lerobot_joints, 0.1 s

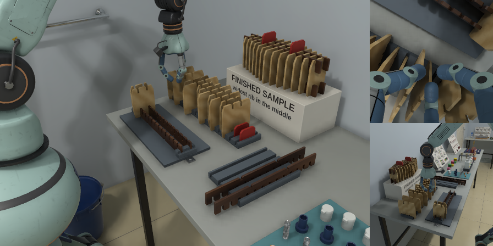R joints -2 27 99 -1 46 -73, 489 14 151, -1 0 -100, 26 97 -1, 16, tips 0 -17 147, 14 9 146, -14 8 146. Torso joints 267. Base. Camera -194 -730 579, 59 62 -52, 70 -71 -5
{"j1.pos": -1.7, "j2.pos": 26.6, "j3.pos": 99.4, "j4.pos": -0.7, "j5.pos": 46.0, "j6.pos": -72.9, "grip.pos": 12, "thumb_x.pos": 0.0, "thumb_y.pos": -16.5, "thumb_z.pos": 146.7, "index_x.pos": 13.9, "index_y.pos": 8.5, "index_z.pos": 146.4, "middle_x.pos": -13.8, "middle_y.pos": 7.9, "middle_z.pos": 146.3, "t1.pos": 267.3, "forward.pos": 0.0, "left.pos": 0.0, "turn_left.pos": 0.0}

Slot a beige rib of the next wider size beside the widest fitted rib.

{"j1.pos": 2.7, "j2.pos": 31.5, "j3.pos": 90.8, "j4.pos": -0.2, "j5.pos": 49.4, "j6.pos": -77.6, "grip.pos": 12, "thumb_x.pos": 0.0, "thumb_y.pos": -17.1, "thumb_z.pos": 146.6, "index_x.pos": 14.2, "index_y.pos": 8.6, "index_z.pos": 146.5, "middle_x.pos": -14.1, "middle_y.pos": 8.5, "middle_z.pos": 145.9, "t1.pos": 267.3, "forward.pos": 0.0, "left.pos": 0.0, "turn_left.pos": 0.0}
